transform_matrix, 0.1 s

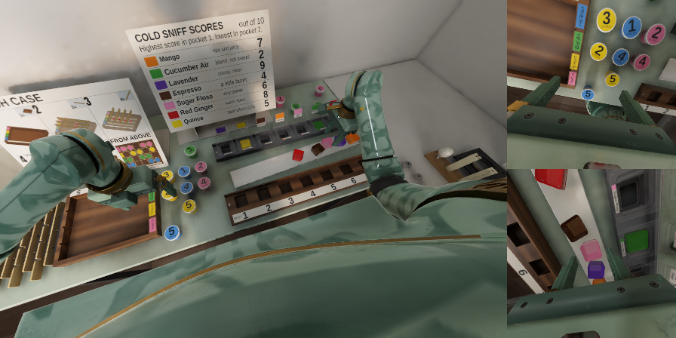R 426 -425 64, 0 0 -100, 100 -7 0, 54. L 342 201 142, 0 0 -100, 0 -100 0, 110. Base. Camera 127 -19 574, 44 -14 -89, -30 -95 0
right matrix: 0.073 0.997 0.000 0.426 0.997 -0.073 0.002 -0.425 0.002 -0.001 -1.000 0.064; gripper: 0.054
left matrix: 1.000 0.000 0.002 0.342 0.000 -1.000 -0.003 0.201 0.002 0.003 -1.000 0.142; gripper: 0.110
base: 0.000 0.000 0.000

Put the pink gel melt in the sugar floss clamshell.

right matrix: 0.047 0.999 -0.001 0.425 0.999 -0.047 0.002 -0.424 0.002 -0.001 -1.000 0.058
left matrix: 1.000 0.000 0.002 0.341 0.000 -1.000 -0.003 0.201 0.002 0.003 -1.000 0.142
